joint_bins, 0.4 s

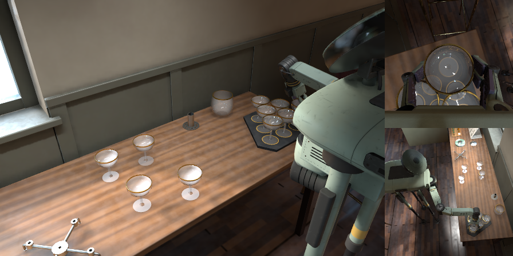R joints 80 98 -91 74 -108 97 100, 645 -521 131, -14 -42 -90, -95 31 0, 90. Torso joints 605. Base. Camera -139 703 900, 68 -50 -55, -60 -80 -1

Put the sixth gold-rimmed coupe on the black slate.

129 123 124 130 125 124 131 170 128 128 128 128
